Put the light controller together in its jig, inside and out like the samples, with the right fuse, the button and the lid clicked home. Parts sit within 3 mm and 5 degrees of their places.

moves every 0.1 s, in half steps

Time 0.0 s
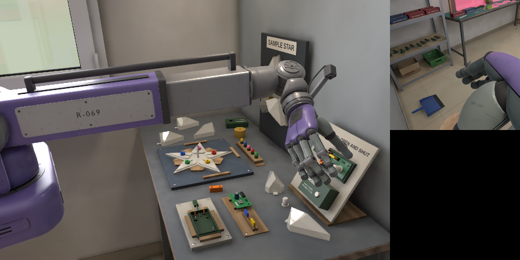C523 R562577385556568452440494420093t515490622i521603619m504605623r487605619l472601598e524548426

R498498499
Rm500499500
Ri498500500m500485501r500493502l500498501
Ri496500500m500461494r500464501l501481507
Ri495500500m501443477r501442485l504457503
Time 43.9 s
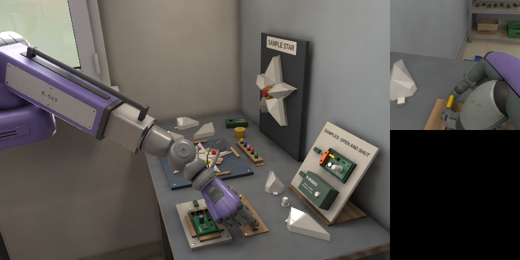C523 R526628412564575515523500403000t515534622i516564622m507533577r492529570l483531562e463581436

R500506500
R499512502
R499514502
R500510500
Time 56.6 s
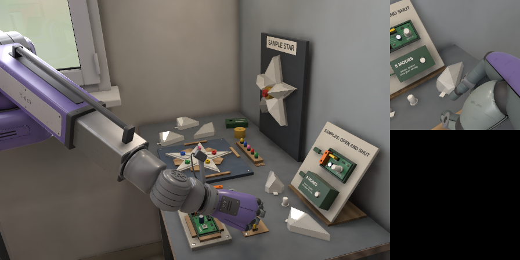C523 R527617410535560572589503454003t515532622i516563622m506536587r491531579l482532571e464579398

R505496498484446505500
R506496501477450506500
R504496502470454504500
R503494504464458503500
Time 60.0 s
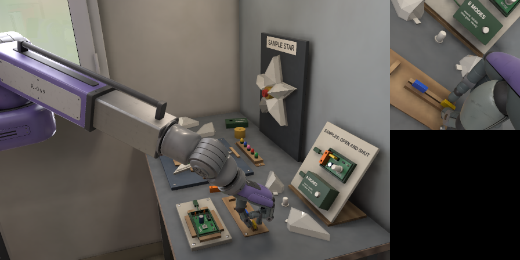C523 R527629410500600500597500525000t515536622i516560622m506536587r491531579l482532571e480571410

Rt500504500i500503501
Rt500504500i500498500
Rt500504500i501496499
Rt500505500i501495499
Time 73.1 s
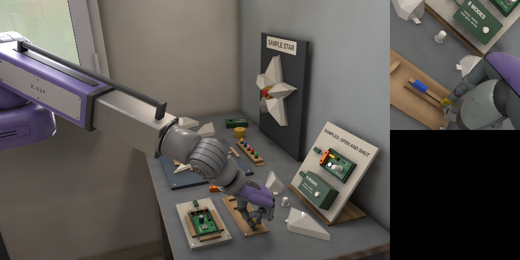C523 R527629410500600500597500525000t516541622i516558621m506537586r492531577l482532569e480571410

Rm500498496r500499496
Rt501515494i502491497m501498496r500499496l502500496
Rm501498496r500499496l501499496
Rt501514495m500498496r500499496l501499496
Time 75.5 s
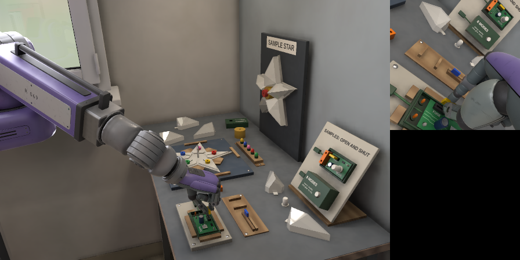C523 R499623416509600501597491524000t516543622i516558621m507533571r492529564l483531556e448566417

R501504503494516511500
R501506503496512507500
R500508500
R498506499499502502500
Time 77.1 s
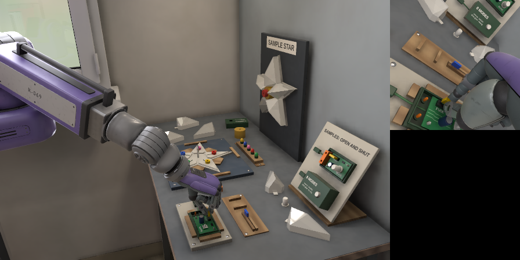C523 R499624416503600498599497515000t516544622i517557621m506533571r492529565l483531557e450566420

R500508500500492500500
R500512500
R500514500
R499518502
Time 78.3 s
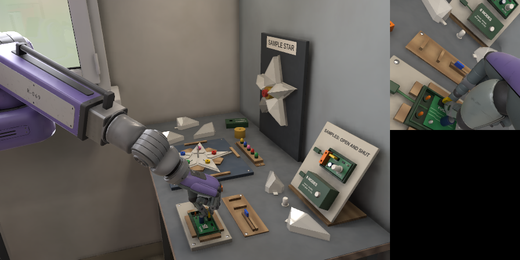C523 R499625417504600498598496519000t515545621i516557621m506533571r492529565l483531557e450567419

R501522503
hold
hold
Rt508538471i509457474m501499499r500500498
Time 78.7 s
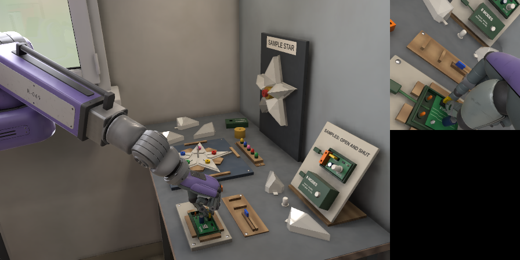C523 R499626417504600498598496519000t514546620i516559622m506533571r492529565l483531557e450568419

hold
hold
R502510501
R502504501
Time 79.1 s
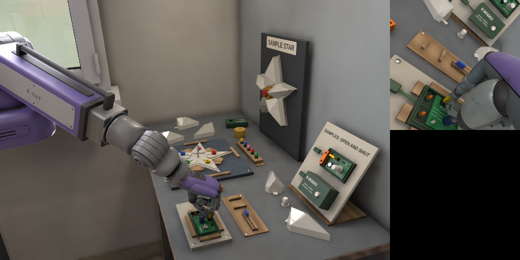C523 R499626417504600498598497519000t514547620i516559622m507533571r492529564l483531557e450568419

R502500501
R500498500
R500498500
hold
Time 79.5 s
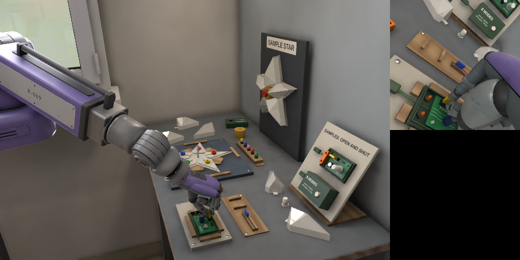C523 R499626417503600498598497519000t514546620i517559622m507533571r492529564l483531557e450567419

hold
R502498501t504521488i504476490r500500499l500499500
Rt499500500i500501500m500500501r500500501l500500501
Rt500500499i500501500m500501500r499500500l500501500
Rt500500499i500501500m500500499r500500499l500501500
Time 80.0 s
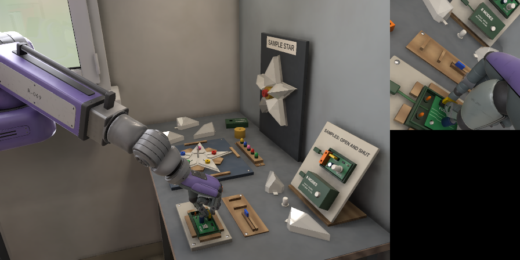C523 R499626417503600498598497519000t514544621i516561622m507533571r492529565l483531557e450567419

Rm500500499r500500499
Rt500500499i500501500l501500500
Rt499497500i499504501
R502500501
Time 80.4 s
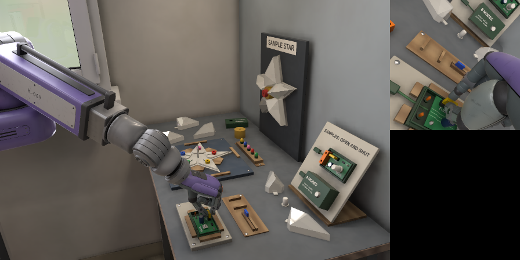C523 R499626417503600498598497519000t515543620i516562622m507533571r492529564l483532557e450567419

R504500502t501495502i499504501m499503516r499502514l499501514
Rt501496502i500499500
Rt501492501i500497499
Rt500492501i500497500
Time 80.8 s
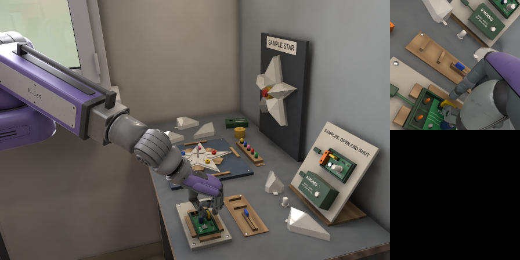C523 R500626417503600498598497519000t515539622i516564623m506535584r491531577l482532569e451567420

Rt500492501
Rt499493501
Rt499493501
Rt498494501
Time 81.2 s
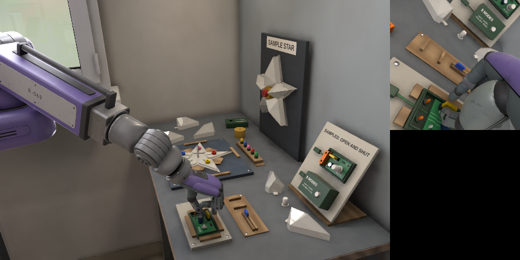C523 R500626417503600498598497519001t517534622i516562622m506536587r491531578l481532570e451567420

R498500504t497494501
R498500508
R499494511t497496501
R497484510t498500500
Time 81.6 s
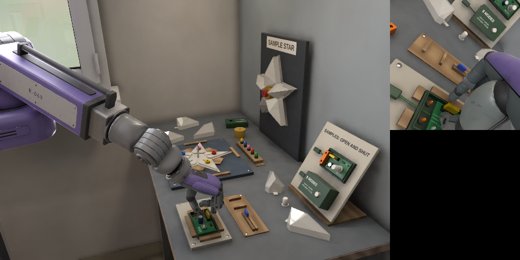C523 R499625418503600498598497519006t514528622i516562622m506536587r491531578l481532570e450567421

R495472504t500504500
R494466499
R496474495
R497488496t501502500
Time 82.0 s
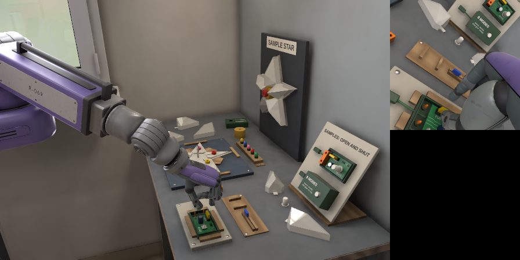C523 R498620419503600498598497519002t514532622i516562622m506536587r491531578l481532570e449562421

hold
hold
R501500503
R502500513508502502500t500496499i499503500
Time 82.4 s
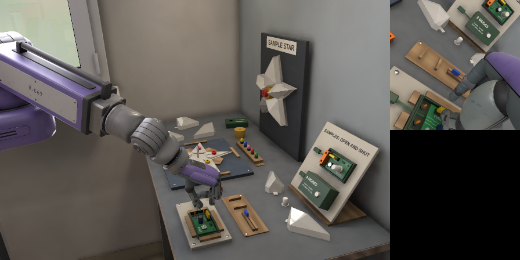C523 R499620419503600498598497519001t515533622i516562622m506536587r491531578l481532570e449562421

R506500523516502504500t500493500i499507501
R510500537525504504500t500490500i499510501
R513500548530504507500t500489500i500511500
R515502553535506507500t500490500i500509500
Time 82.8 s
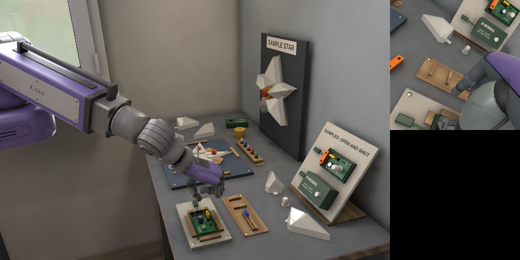C523 R500620426500599514599498516016t515523622i515572623m506536587r491531578l481532570e452563421

R516502554536506508500
R515504556539506507500
R514504555539504507500
R513504552536504506500
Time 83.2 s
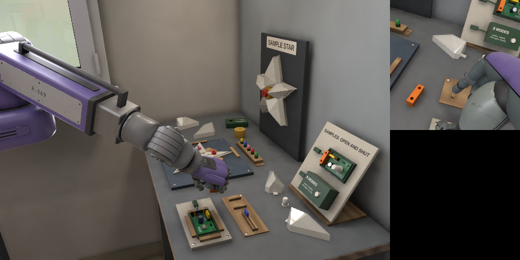C523 R504620440495590542599500512025t515517622i515577623m506536587r491531578l481532570e457567422

R511504547532504504500
R510506537528504504500
R506506526519504503500
hold
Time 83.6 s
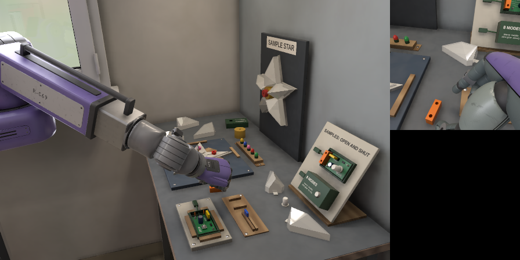C523 R506621447495583556600500509025t515517622i515577623m506536587r491531578l481532570e460572422

R500500504
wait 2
R500498500
R501506507
R500518516
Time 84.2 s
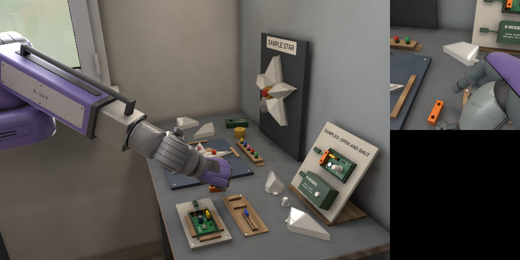C523 R506622449495582557600500509025t515517622i515577623m506536587r491531578l481532570e460573423

R500526521
R500526521503500499500
R501524519
R500522516500498500500
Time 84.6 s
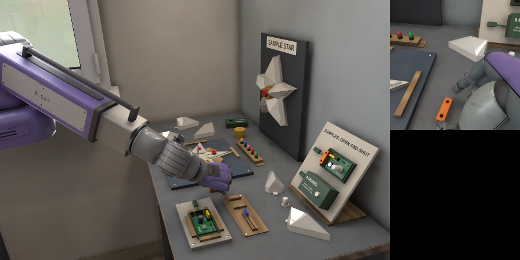C523 R506628453495581558600500509025t515517622i515577623m506536587r491531578l481532570e460578426

R500522513
R501522512
R501516507
hold
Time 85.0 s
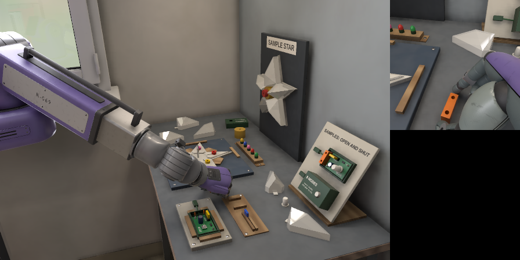C523 R506632455494582557600500510025t515517622i515577623m506536587r491531578l481532570e461581428

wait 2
Rt500505500i500504500
Rt500507500i500501500
Ri500496500
Ri500494500
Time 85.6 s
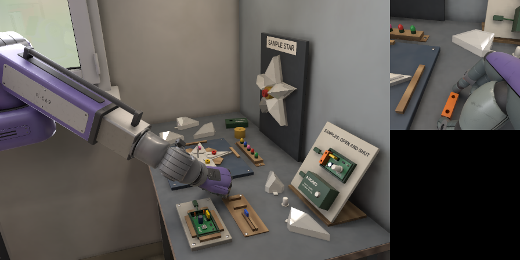C523 R506632455494582557600500510021t515522622i515579623m506536587r491531578l481532570e461581428

hold
Rt500499500i500494500
Rt500501500i500496500
Rt500502499i500496499
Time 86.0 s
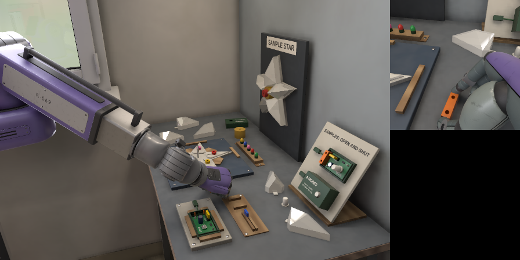C523 R506632455494582557600500510018t515522623i515573623m506536587r491531578l481532570e461581428

Ri500498499
Rt500503499i500497499
Ri500498500
R500496500t501507499i501494500m500499498r500500498l501500499
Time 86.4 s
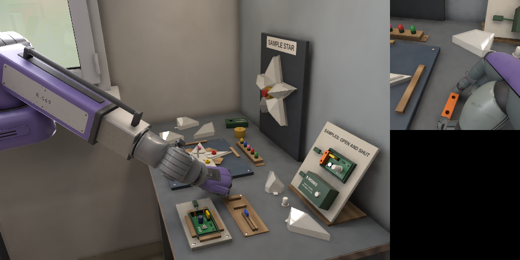C523 R506632455494582557600500510017t515522622i515572623m506536587r491531578l481532570e461581428

R499476497t501510498i501490499m501498496r500499496l502499496
R496454491m501498496r500499496
R486446463500494500500t501510498m500498496r500499496l502499496
R475454432500488500500m500498496r500499496l501499496
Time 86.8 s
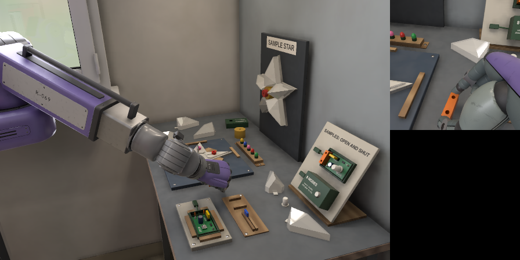C523 R505625452493582557599500511015t515523622i515571623m507534583r492530575l483531566e460575425

R469468410502484501500m500498496r500499496l501499496
R466482402502482501500m500499496r500499496l501499496
R466494398500480500500m500499496r500499496l501500496
R467502405500482500500m500499496r500499496
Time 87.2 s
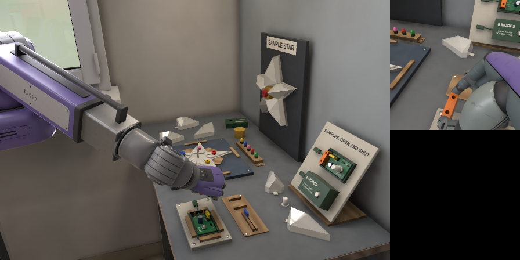C523 R498620432487582556597500523014t515523622i515571623m507533578r492529570l484530560e458572407

R475514432499486502500m500499496r500499496l500500498
R486524458499492502500m500499496r500500496l500500498
R493520483
R498508495m500500497r500500497l500501499
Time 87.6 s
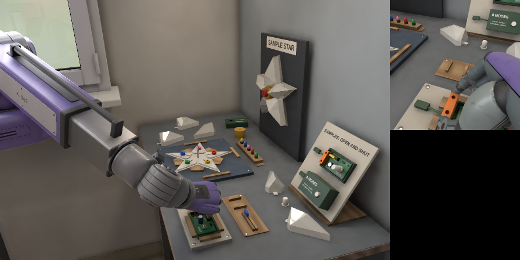C523 R494624422483581555596500529013t515523622i515571623m507531573r492528566l483530557e458575397

hold
Rm500501498r500500497
hold
R500504500502498501500
R500512500
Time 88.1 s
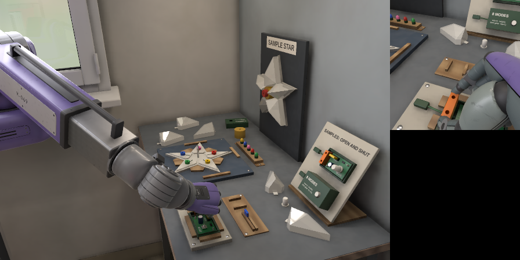C523 R494624422483582555596501529014t515523622i515572623m507532570r492528564l483531556e458576397

R500516500502498501500
R500516500
R500512500
hold
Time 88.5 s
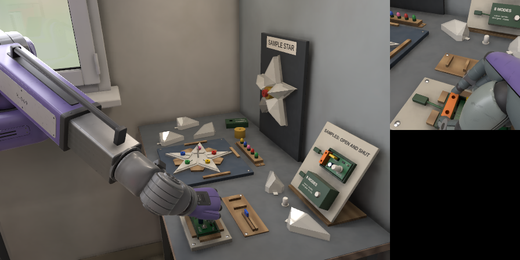C523 R494627422481581556595501530014t515523622i515572623m507532570r492528564l483531556e459579396

hold
R499500502
hold
hold
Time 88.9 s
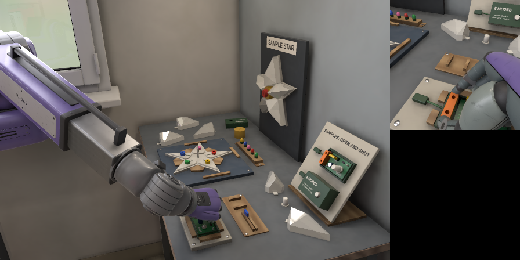C523 R494627422481581556595501530014t515523622i515572623m507532570r492528564l483531556e459579396

hold
Rt500505499i501495500r500500499
Rt501500500i500499500r500500501
Rt500499500i500501500r499500500
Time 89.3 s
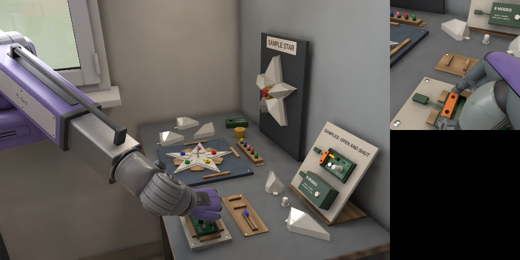C523 R494627422481581556595501530015t515522622i515572623m507532570r492528565l483531556e459579396

Rt500499500r500500499
Rt500499500i500501500r500500499
Rt500499500i500501500
Rt500495500i500505500m500500501r500500501
Rt500494500i500507500m500500503r500500504l500500502
Rt500496500i500506500m500502511r499502509l500500508
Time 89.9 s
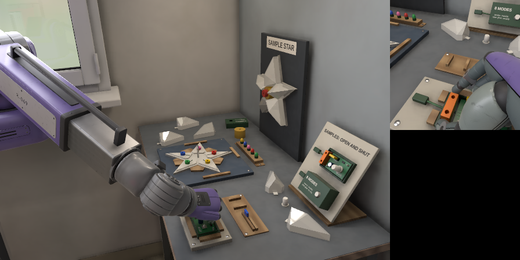C523 R494628422481581556595501530022t515518622i515578623m507532571r492528566l483531557e459579396

Ri500502500m499503510l499501511
Rm499503509r499502507l499500509
Ri500499500m500501503r500501503l500501506
Rm500501503r500501503
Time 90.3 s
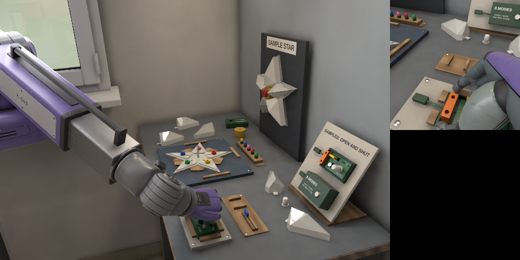C523 R494628422481581556595501530026t515516622i515580623m506535582r491530576l482531567e459579396

Rm500501503l500501502
Rl500501502
R500496500m500501503
R504476500504502500500
R514458499508508502500t500501500i500501500l500500501
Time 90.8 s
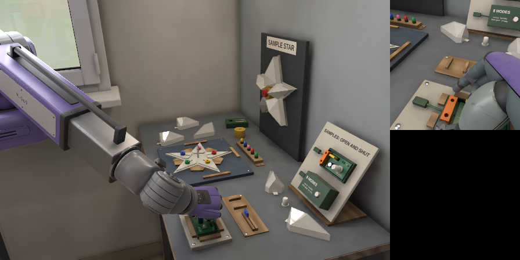C523 R495625422482580558596501529027t515516622i515579623m506536586r491531578l482532570e459578396

R544454499516522504500t500504500i500497500
R573464499523534503500t500508500i500494500
R590480498524544502500t500510500i500491500
R590488501520550501500i500492500
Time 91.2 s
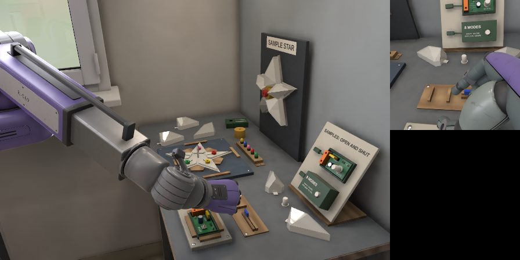C523 R510618422496570571600501505015t515524622i515572623m506536587r491531579l482532570e464576395

R588494506516554500500t500503500i500492500
R579496509513554498500t500503500
R574498510508556498500t500502499i500495499
R566500513504556497500t500507498i501492499m500499497r500499496l501500498
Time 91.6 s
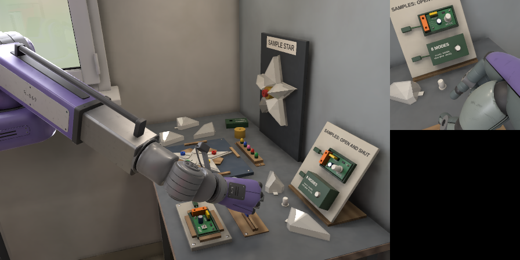C523 R528617423524564573595501468007t515528622i515564622m506536587r491531578l482532570e468578403

R559500518499556497500t500502500i500501500m499500500r500500499l500500501
R550500520497556501500t500503499i500499500m500500499r500500499l500500501
R541500522496556503500t499498501i499504501m500501502r500500501
R532500522495552502500
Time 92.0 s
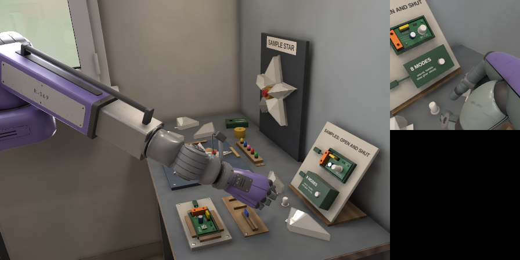C523 R539618426549565558576502435005t515530622i515565623m506536586r491531578l482532570e470577420

R522500519495542502500t500498501m500500501
R512502516496530503500
R507504513496524503500
R505504512496522503500
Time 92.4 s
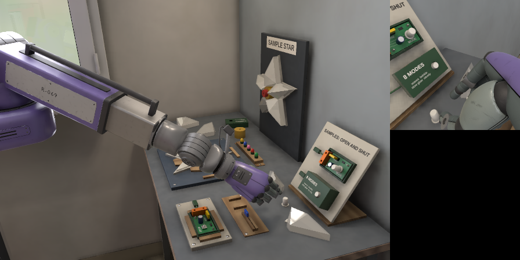C523 R542618429558568545560501420007t515529622i515566623m506536587r491531578l482532570e471577432

R508504511496522503500
R506514510495520504500
R503522511497518505500
R502516505498512504500
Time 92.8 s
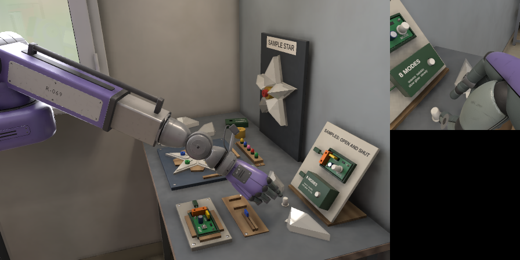C523 R543622431561571535549501413007t515529622i515566623m506536587r491531578l482532570e474578440

hold
hold
hold
R511510506
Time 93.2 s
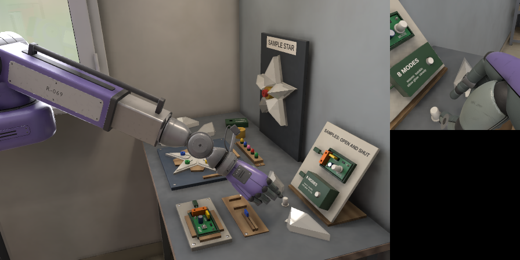C523 R543622431562571534548500412007t515529622i515566623m506536587r491531578l482532570e474579441

R522520510
R526522512
R521520511
R518518509
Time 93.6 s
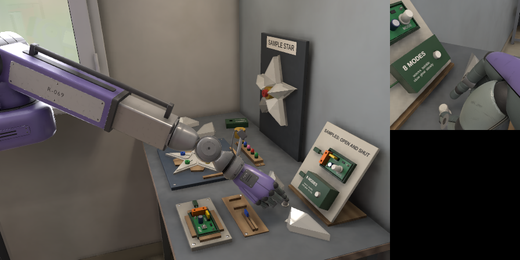C523 R548627433562571534548500412007t515529622i515566623m506536587r491531578l482532570e479583443

R517518507
R513520505
R509520505
hold
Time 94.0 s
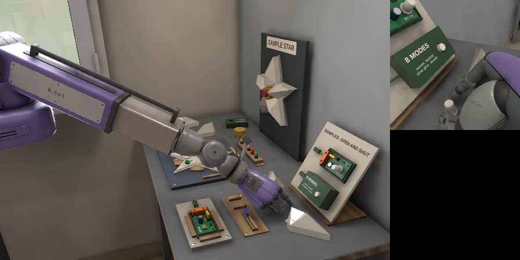C523 R551631434562571534548500412007t515529622i515566623m506536587r491531578l482532570e482587444

R502502501
R500498500
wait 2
Rt500505500i501496500
Rt500506500i501495499
Rt500506500i501495499
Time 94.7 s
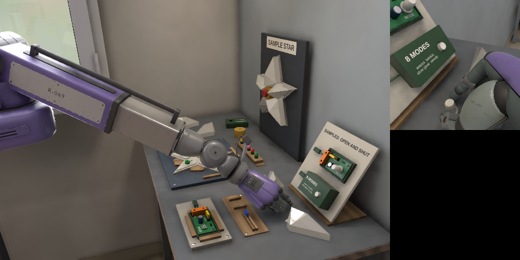C523 R551631434562571534548500412004t515531622i516564623m506536587r491531578l482532570e482587444

Ri500498500
Rt500499500i499505501
Rt500503498i500502500m500500499r500500499
Rt501511497i501493499m500498496r500499496l501500497
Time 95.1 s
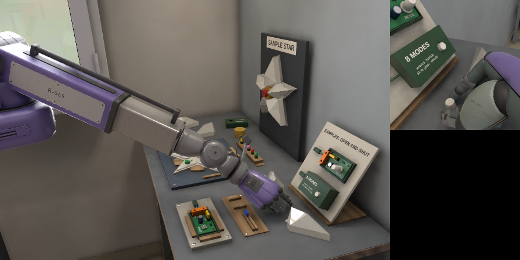C523 R551631434562571534548500412001t515535622i516564623m506536587r491531578l482532570e482587444

Rt501511497m500498496l502499496
Rm500498496r500499496
Rt500508497i501491498m500498496r500499496l502500496
Rt500509497i501492498m501498496r500499496l501499496
